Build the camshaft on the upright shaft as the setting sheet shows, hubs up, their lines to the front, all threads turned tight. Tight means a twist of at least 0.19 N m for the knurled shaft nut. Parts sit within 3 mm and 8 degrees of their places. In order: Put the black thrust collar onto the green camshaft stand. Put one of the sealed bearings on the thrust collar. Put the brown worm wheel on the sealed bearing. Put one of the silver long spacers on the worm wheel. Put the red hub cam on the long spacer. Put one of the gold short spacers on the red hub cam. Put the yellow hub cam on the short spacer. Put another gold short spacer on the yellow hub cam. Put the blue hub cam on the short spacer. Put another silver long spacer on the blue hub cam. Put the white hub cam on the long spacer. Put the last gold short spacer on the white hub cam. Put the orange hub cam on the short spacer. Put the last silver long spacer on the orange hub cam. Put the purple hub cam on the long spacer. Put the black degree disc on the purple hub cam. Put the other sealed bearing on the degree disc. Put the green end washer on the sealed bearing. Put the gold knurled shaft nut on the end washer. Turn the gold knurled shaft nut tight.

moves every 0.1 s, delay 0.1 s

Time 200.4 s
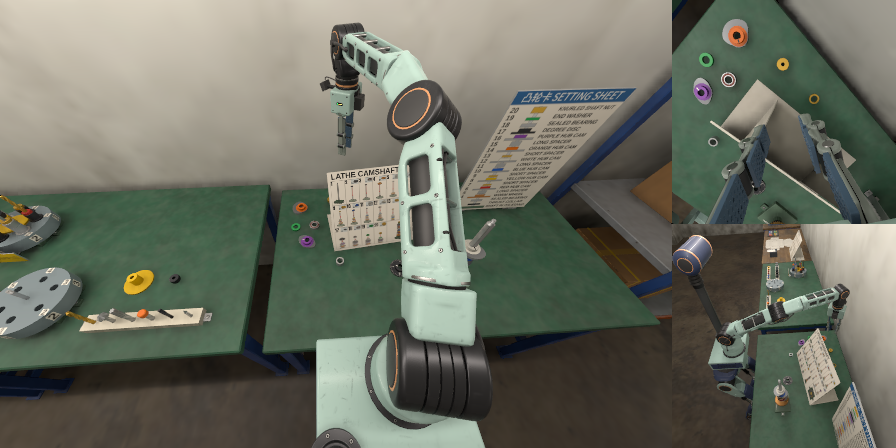C551 R497607422500600500541500591039e532542341

R464531501499495499500
R471537505499491498500
R483541506499487496500
R495541505499485494500
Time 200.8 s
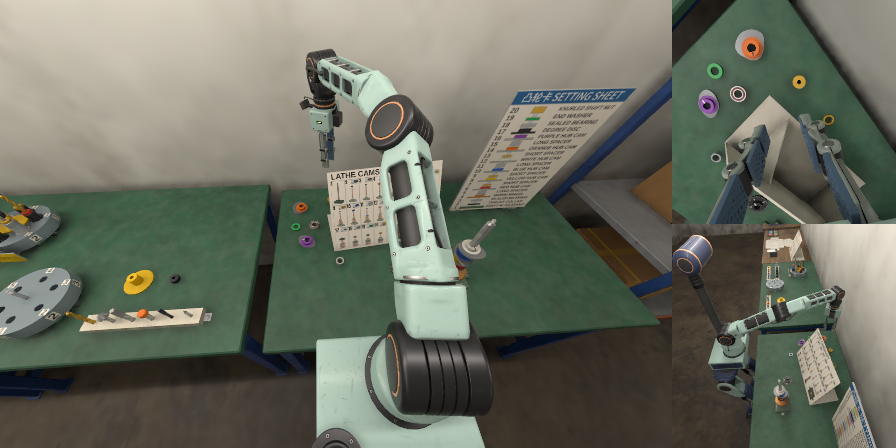C551 R487624423506600498527500596039e523552345

R506539504499485494500
R514535505499485494500
R523530508499484494500
R530527510499484494500
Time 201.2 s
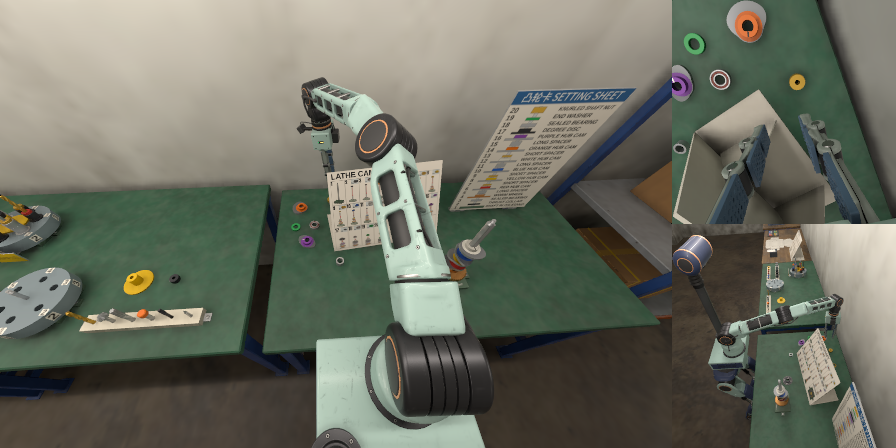C551 R493637426514599499506500600039e521560348

R537519514500487494500
R542513516501489495500
R539507516501493498500
R533505514
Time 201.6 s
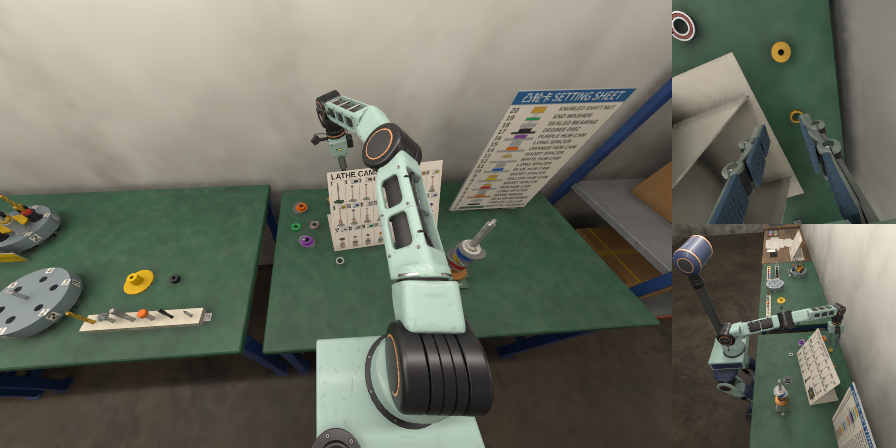C551 R511644433520598502490500599039e526564349

R524503511
R515502507
R508501503
R503500501500500499500
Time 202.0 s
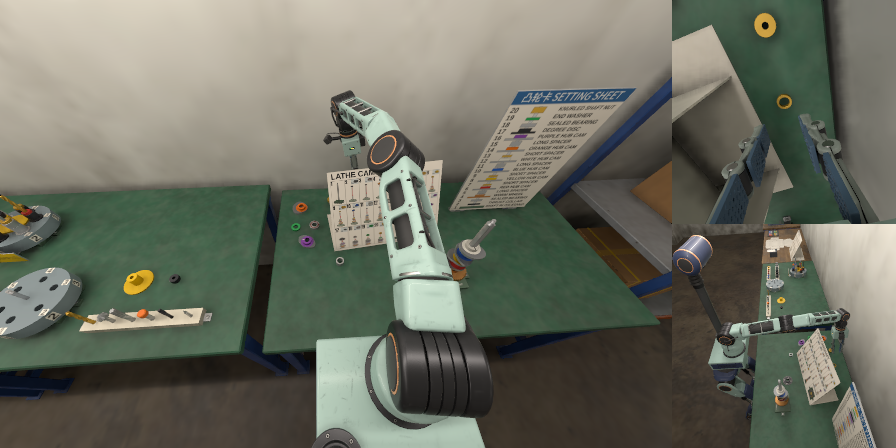C551 R517644435520598502490500599039e528568350

hold
hold
R500509500
R500518500
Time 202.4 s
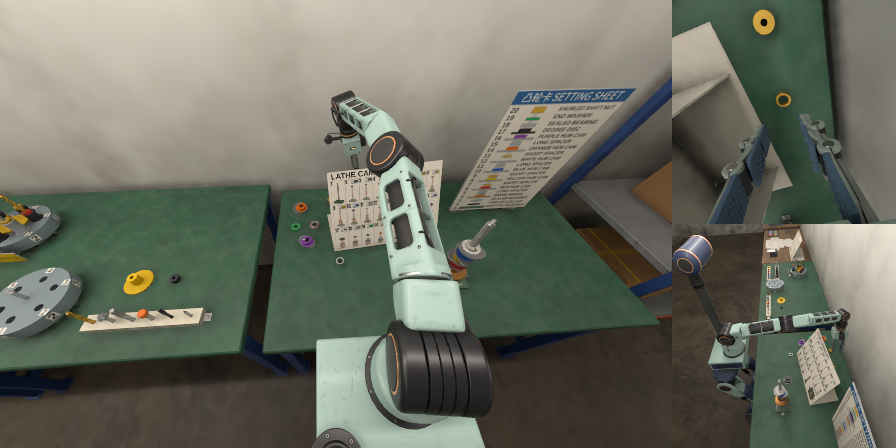C551 R517647436521598502490500599039e527569351

R500528500
R501532500
R501533500
R501529500
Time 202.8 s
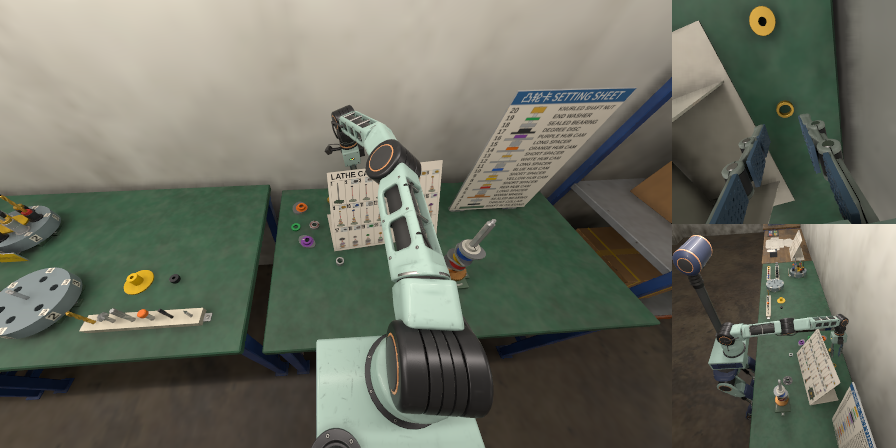C551 R517660435521598502490501599039e528575351

R500522500
R501514500
R500507500
hold
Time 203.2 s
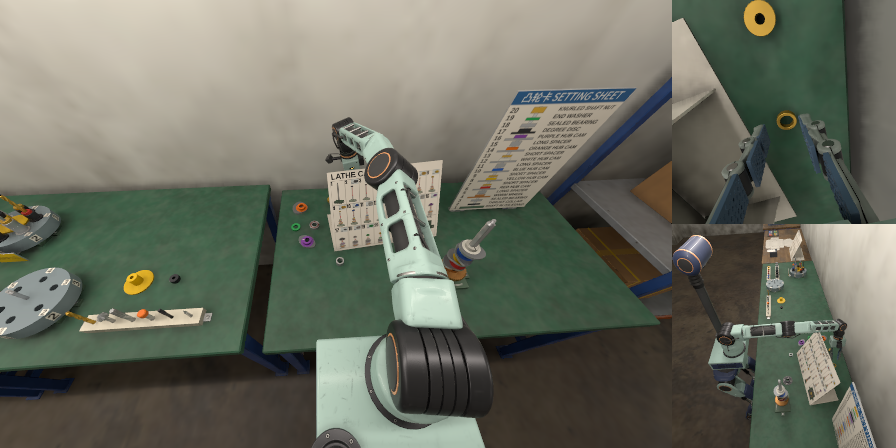C551 R517666435521598502490500599039e528579352

hold
hold
R504505501
R507512501
R511521501
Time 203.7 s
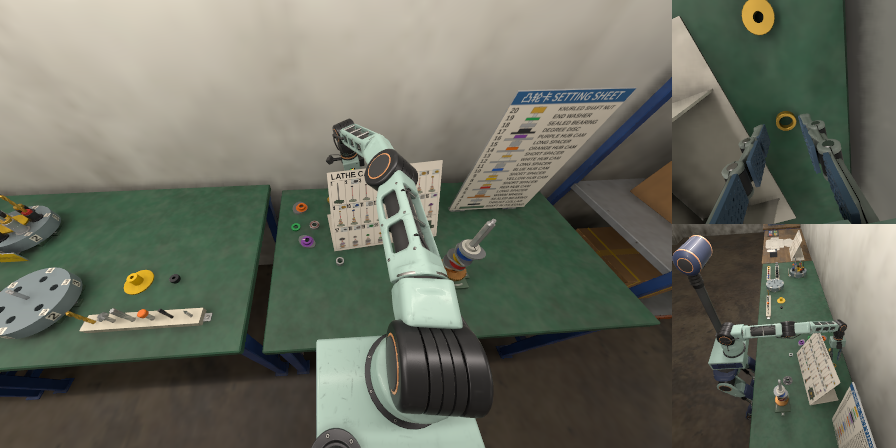C551 R519668436521598502490500599039e528580352

R513524501
R512521502
R508515501
R504509500
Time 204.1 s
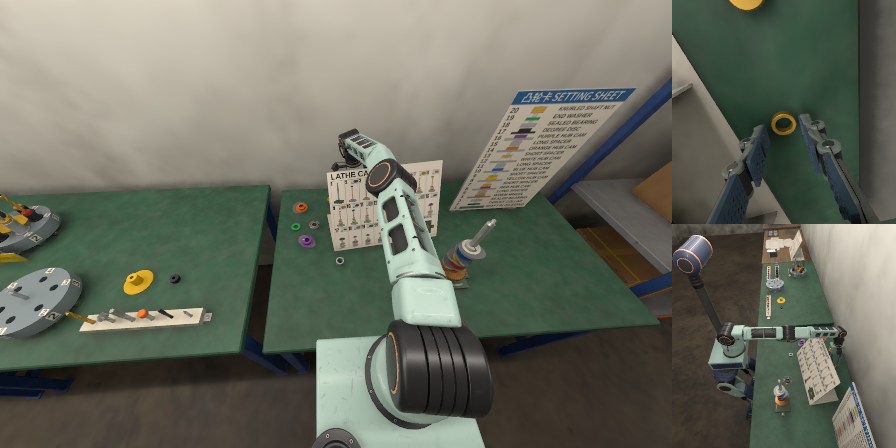C551 R524677436521598502490500599039e529586352

R503505500
R501502501
hold
hold
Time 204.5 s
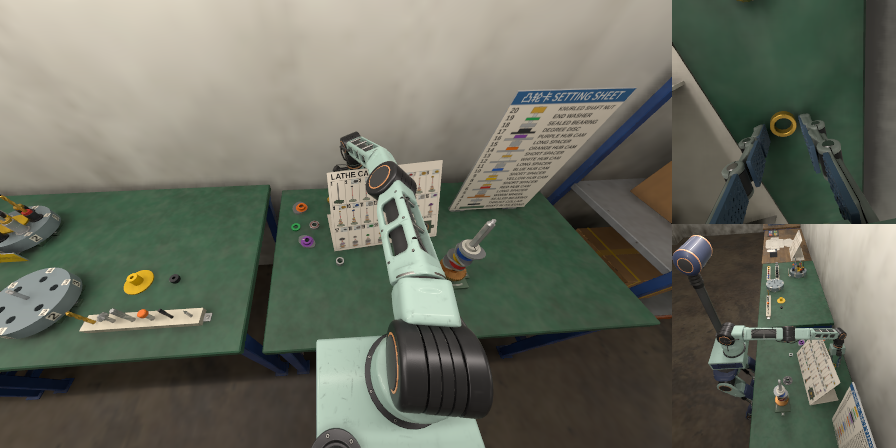C551 R524678436521598502490500599039e529588352

R500500500500500500461
hold
hold
hold
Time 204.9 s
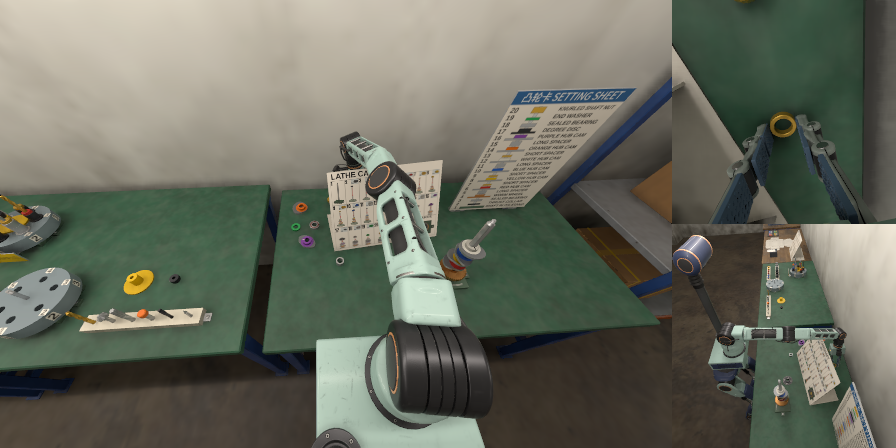C551 R524678436521598502490500599029e529588352

hold
hold
hold
hold
R499492500
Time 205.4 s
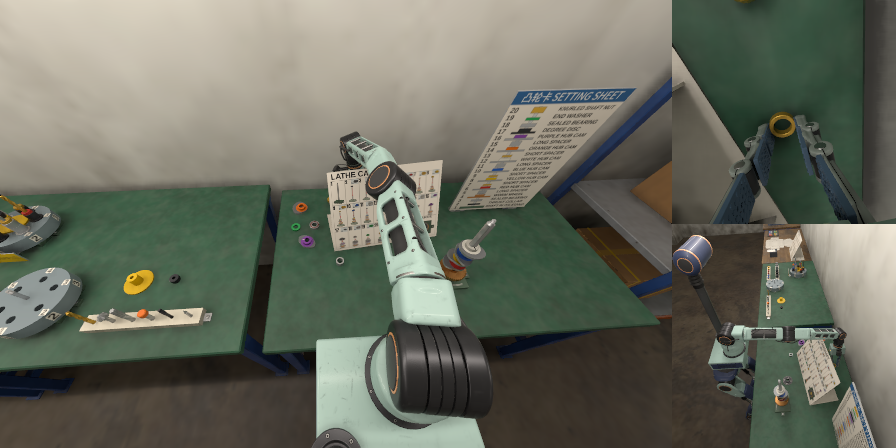C551 R524678436521598502490500599028e529587352

R496483500
R490473499
R482467496e495473498
R474460495
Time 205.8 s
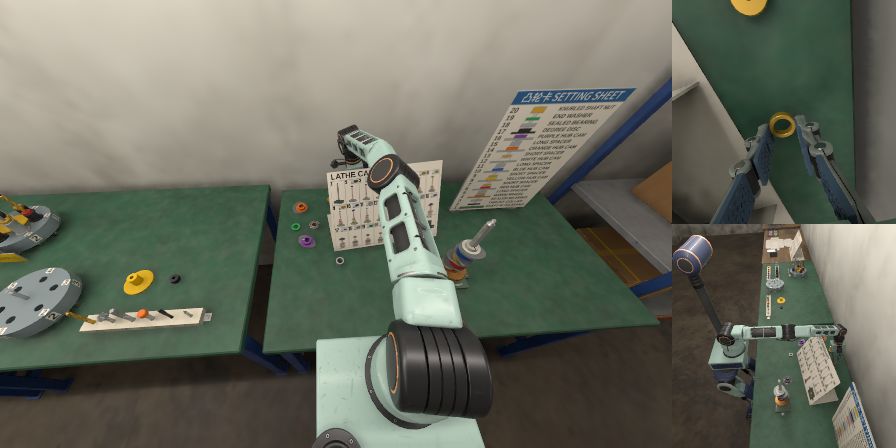C551 R520668436521598502490500599028e529579352

R469456493
R469456493
R469454493
R472453492
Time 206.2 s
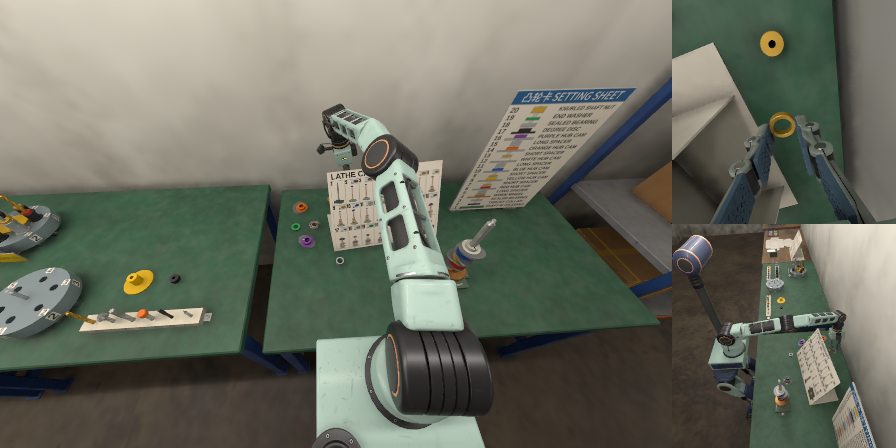C551 R506648433521598502490500599028e524567350

R477452491500500502500
R488450490499500504500
R502448489499501506500
R516450490499501507500
